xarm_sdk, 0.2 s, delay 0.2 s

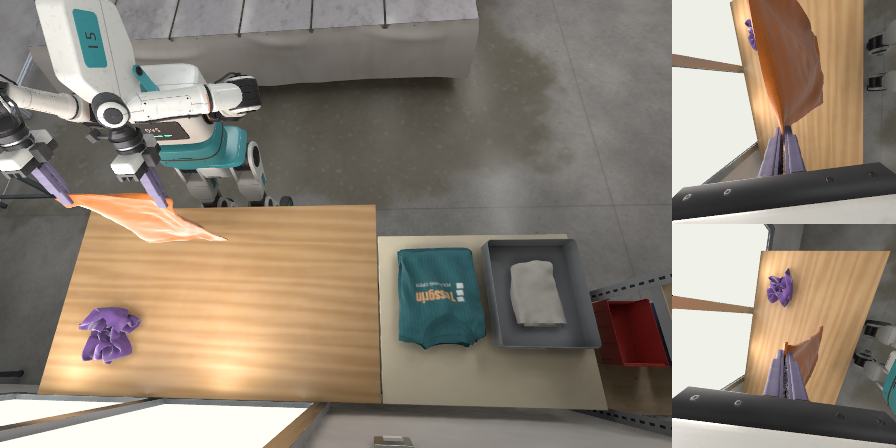R 462 -82 561, 39 3 -92, -92 -4 -39, 3. L 462 158 526, 40 0 -92, -92 0 -40, 5. Base. Camera 844 684 1316, -36 -8 -93, 0 100 -8
right.set_servo_cartesian([461.8, -81.5, 561.2, -156.8, 0.7, -87.4])
right.set_gripper_position(20)
left.set_servo_cartesian([462.0, 158.0, 526.3, -156.6, 0.1, -90.2])
left.set_gripper_position(31)
base.move(0.0, 0.0, 0.0)

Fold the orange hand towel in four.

right.set_servo_cartesian([545.7, -82.1, 550.8, -152.3, 0.2, -86.4])
right.set_gripper_position(0)
left.set_servo_cartesian([545.6, 158.1, 515.9, -152.4, -0.3, -90.2])
left.set_gripper_position(0)
